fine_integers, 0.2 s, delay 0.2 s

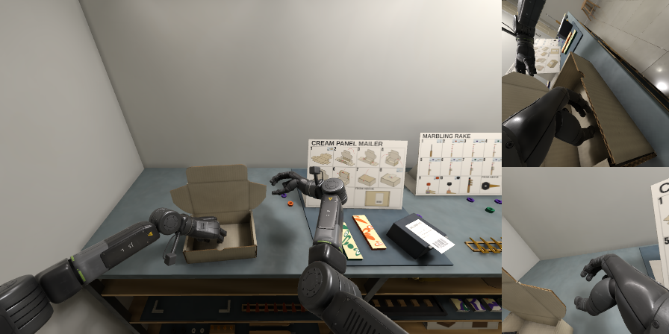R 649 -91 156, 5 87 -50, 100 -2 7, 40, tips 15 20 124, 24 74 125, 6 74 125, -10 41 66, -22 39 59. L 509 142 20, 35 -2 -94, -9 99 -5, 25, tips 15 -27 124, 24 -67 125, 6 -66 125, -10 -40 66, -22 -39 60. Base. Head 0 35. Camera 78 2 650, 82 0 -57, 0 -100 0
64883,-9111,15590,-15861,-16138,-9891,3954,1455,1959,12448,2371,7443,12538,641,7383,12531,-984,4075,6550,-2164,3945,5941,50868,14151,1996,-1365,27832,-499,2513,1528,-2654,12440,2392,-6694,12543,648,-6641,12548,-993,-4009,6599,-2151,-3890,5978,0,0,0,5,6092

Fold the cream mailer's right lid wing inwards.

65119,-6126,16055,-13937,-18085,-11348,4366,1455,1759,12448,2371,7643,12538,641,7683,12531,-985,4080,6490,-2154,3895,5957,50742,14180,900,-1333,27877,-245,3321,1475,-2661,12439,2683,-8202,12745,647,-6658,12555,-1000,-4087,6597,-2068,-3916,5944,5,-3,1,3,6092
